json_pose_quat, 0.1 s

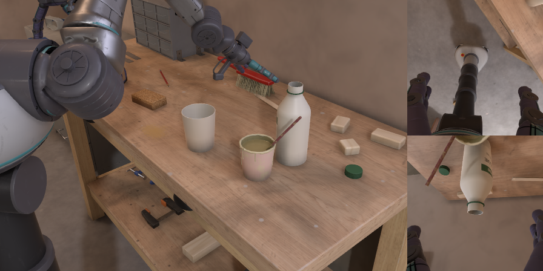R 382 -407 255, 38 -59 -71, 78 61 -9, 83, tips 0 -59 91, 8 58 91, -8 58 91. L 275 -26 378, 0 0 -100, 0 -100 0, 83, tips 0 50 96, 8 -49 97, -8 -49 97. Camera -460 -430 600, 85 15 -51, 15 -99 -5
{"right": {"position": [0.382, -0.407, 0.255], "rotation": [0.319, 0.390, 0.839, -0.203], "gripper": 0.083, "thumb": [0.000, -0.059, 0.091], "index": [0.008, 0.058, 0.091], "middle": [-0.008, 0.058, 0.091]}, "left": {"position": [0.275, -0.026, 0.378], "rotation": [0.000, 1.000, 0.000, 0.000], "gripper": 0.083, "thumb": [0.000, 0.050, 0.096], "index": [0.008, -0.049, 0.097], "middle": [-0.008, -0.049, 0.097]}}

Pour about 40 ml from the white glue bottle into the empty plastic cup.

{"right": {"position": [0.398, -0.421, 0.233], "rotation": [0.357, 0.431, 0.799, -0.221]}}
